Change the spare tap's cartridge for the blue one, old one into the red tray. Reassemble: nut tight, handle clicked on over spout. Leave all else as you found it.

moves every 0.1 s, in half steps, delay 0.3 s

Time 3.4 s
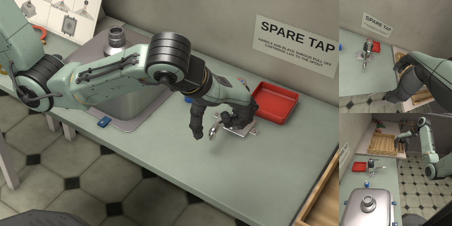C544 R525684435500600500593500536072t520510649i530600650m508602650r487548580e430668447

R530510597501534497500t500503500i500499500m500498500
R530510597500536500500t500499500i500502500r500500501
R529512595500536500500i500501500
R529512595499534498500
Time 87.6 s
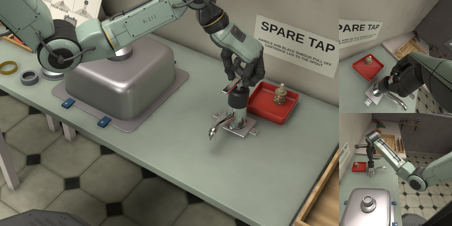C544 R543703493500600500593500462021t520533648i533573650m508574649r486552567e433668477

R502516499
R500516500
R500518500
R500516500
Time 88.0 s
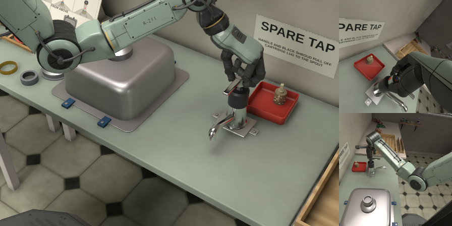C544 R543705493500600500594500467021t520533648i533573650m508574649r486552567e432668477

R500510500
hold
hold
R500516500
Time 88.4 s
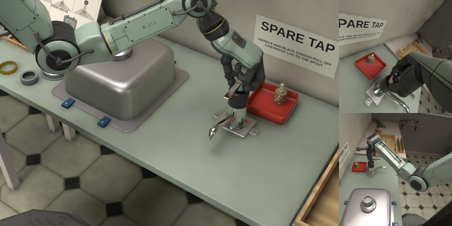C544 R543708493500600500595500467021t520533648i533572650m508574649r486552567e432668476

R500524500
R500530500
R500538500t504538485i495482493m499484493
R500546500
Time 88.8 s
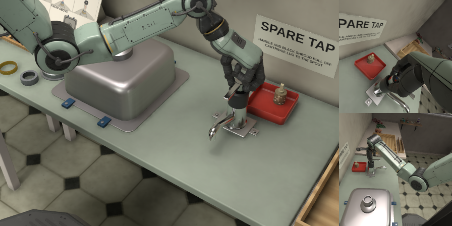C544 R543708493501600500595499468021t520532648i533572649m508574649r486552567e432668476

R498552501
hold
hold
R499534498
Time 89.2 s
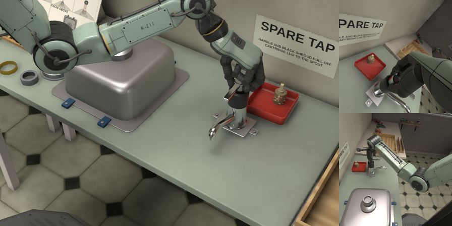C544 R543708493502600501595498468021t519532648i531572649m507573648r486552567e432668476

R497520499
R499506498
R497496499
R497494499
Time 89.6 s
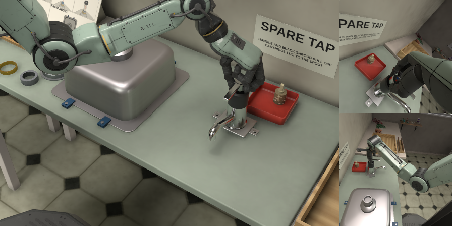C544 R543708493502600501595498468021t518532648i531571649m507573648r486552567e432668476

hold
hold
R500496500t502520495i498490497m500491497
R500498500t500499500i500499500m500499500
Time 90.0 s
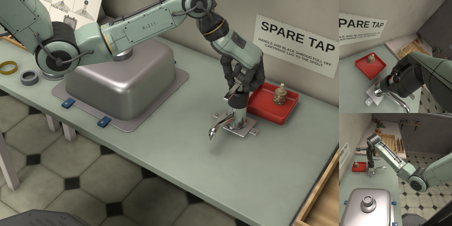C544 R543708493500600500595500468021t518533648i531572650m507574649r486552567e431669476

Ri500501500m500501500
R499500498
Rt500500499i499501500m500501500
Rm500501500
Rt500496500i500505500m500505500r500500501
R500496500t501494500i500512499m501510500r500498505
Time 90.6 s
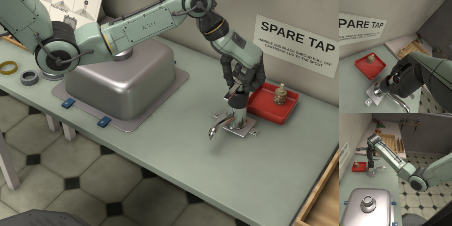C544 R543708493500600500595500468026t518530648i532574650m507576649r486552567e432668476

R500472500t501491500i500517499m501513500r500496508
R498444501t501491501i499514500m501512501r500497508
R490420498t500491501i499510501m500511501r500499507
R481410494t500492500i499508500m500510500r500500505
R478420493i500505500
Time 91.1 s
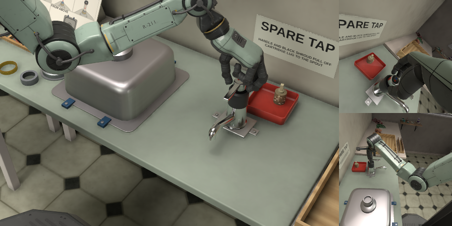C544 R543704493500600500595500467046t519522648i531589649m508587649r486549573e433668477

R481444494t500498500
R489472497
hold
R500500500
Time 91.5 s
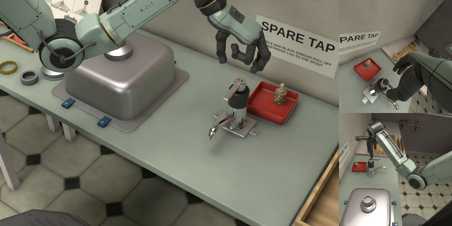C544 R539686492501600500595499467065t519514648i531598650m508599650r486549579e434667477

hold
hold
hold
hold
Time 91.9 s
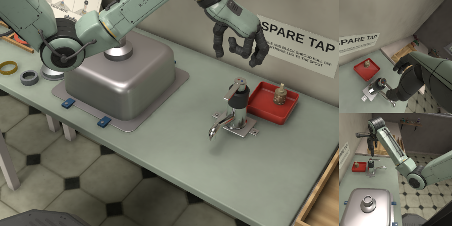C544 R538684492500600500595500467066t519514649i531598650m508599650r486549579e435667477

hold
hold
hold
hold
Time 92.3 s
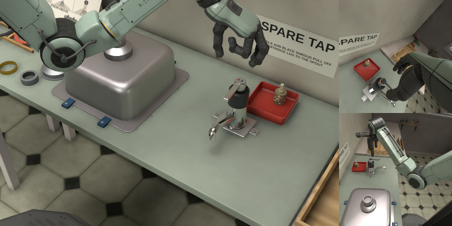C544 R538684492500600500595500467066t519514649i531598650m508599650r486549579e435667477

hold
hold
hold
hold
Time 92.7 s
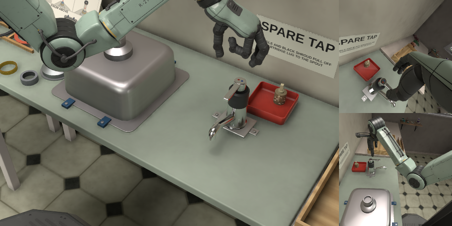C544 R538684492500600500595500467066t519514649i531598650m508599650r486549579e435667477

done
